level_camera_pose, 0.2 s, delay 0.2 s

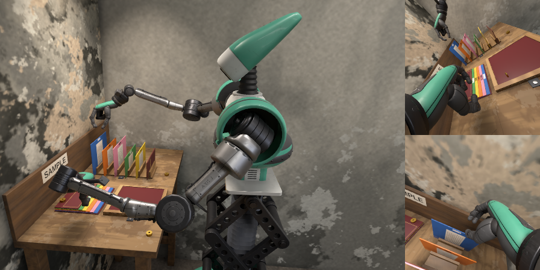R -470 422 1185, -14 94 -30, -99 -14 4, 22, tips 15 28 125, 23 65 125, 6 65 125, -10 41 66, -21 39 60. L -366 551 788, -3 96 26, 11 26 -96, 17, tips 17 -25 106, 17 -70 108, 6 -43 75, -10 -40 66, -21 -39 60. Base. Camera 1500, 2 35 94, 100 -6 0
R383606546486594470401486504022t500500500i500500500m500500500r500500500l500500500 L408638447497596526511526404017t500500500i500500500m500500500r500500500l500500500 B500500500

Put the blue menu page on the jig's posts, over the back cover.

R383615544486594470401486504007t500508500i500492500m500492500 Li500499500
